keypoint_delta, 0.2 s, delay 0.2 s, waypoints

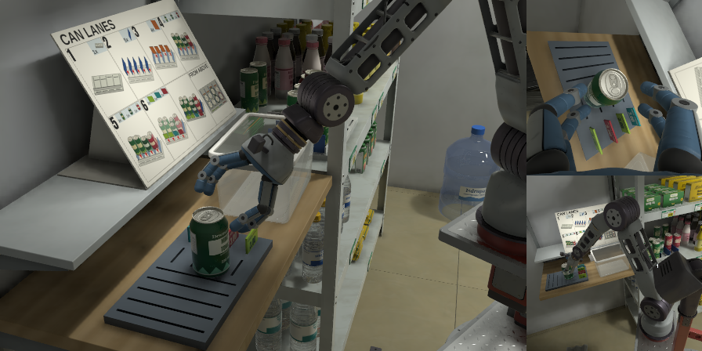R -74 463 834, -70 68 -22, -65 -47 60, 75, tips 18 -46 146, 18 45 146, -18 45 147, -18 -46 147. Base. Camera 600, 0 44 90, 100 1 0

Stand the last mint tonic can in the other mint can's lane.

R525553532461412431485467486t500500500i500500500m500500500r500500500 B500500500
